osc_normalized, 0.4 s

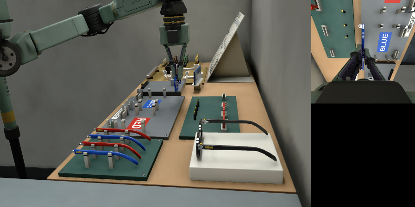R 752 126 910, 1 1 -100, -100 -1 -1, 4. Camera 903 -825 1119, -22 93 -30, 98 21 -7

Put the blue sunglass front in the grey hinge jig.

[-0.538, 0.008, -0.025, 0.000, 0.000, 0.000, 1.00]
